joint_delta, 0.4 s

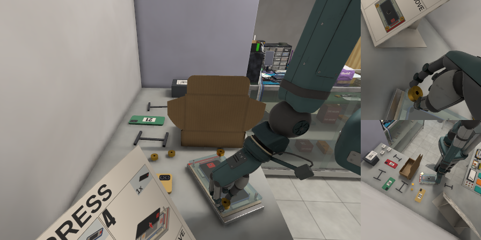R joints -60 34 137 -28 0, 260 380 54, 0 0 -100, 50 87 0, 2, tips 3 35 124, 27 59 126, 6 44 70. Torso joints 722. Base. Camera 78 664 452, 68 -55 -49, -62 -78 1

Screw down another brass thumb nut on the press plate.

R500501500500500498t513507497i492492496m500500499 B500500500
